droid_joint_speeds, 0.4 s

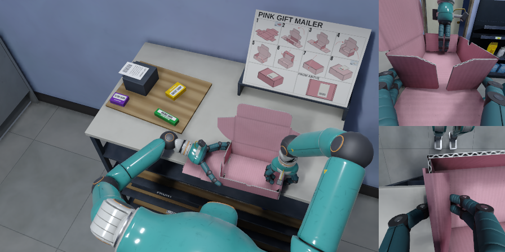R joints 123 37 -138 100 -49 32 139, 448 -122 875, 0 7 -100, -3 100 7, 26, tips 0 -21 144, 12 22 146, -12 22 146. L joints 32 41 -29 85 119 -63 8, 448 80 876, 2 -96 -27, -100 -2 0, 126, tips 0 85 140, 12 -85 140, -12 -82 142. Torso joints 484. Base. Camera -259 -159 2129, 53 28 -80, 37 -93 -8

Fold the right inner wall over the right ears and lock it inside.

[-0.20, 0.33, 0.25, 0.04, -0.05, -0.01, -0.20, 0.86, 0.000, -0.003, 0.000, 0.000, 0.004, 0.001, 0.000, 0.003, 0.000, 0.02, -0.03, -0.03, 0.00, -0.03, 0.03, 0.03, 0.00, 0.000, -0.004, 0.003, 0.000, 0.006, 0.002, 0.000, 0.004, 0.003, 0.001, 0.000, 0.000, 0.000]
